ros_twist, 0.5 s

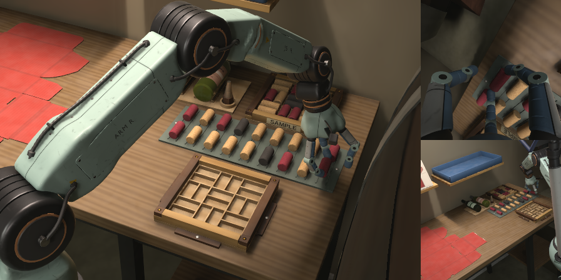R 499 -445 57, -5 -34 -94, 15 93 -35, 56, tips 0 -35 146, 31 19 147, -32 18 147. Base. Camera -543 -395 915, 76 17 -62, 24 -97 3

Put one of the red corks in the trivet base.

twist: {linear: {x: -0.117, y: 0.108, z: 0.024}, angular: {x: 0.00, y: 0.00, z: 0.00}}
gripper: {position: 0.053}
thumb: {thumb_x: 0.000, thumb_y: 0.000, thumb_z: 0.000}
index: {index_x: -0.003, index_y: -0.002, index_z: -0.001}
middle: {middle_x: 0.000, middle_y: 0.000, middle_z: 0.000}
cmd_vel: {linear: {x: 0.000, y: 0.000}, angular: {z: 0.000}}
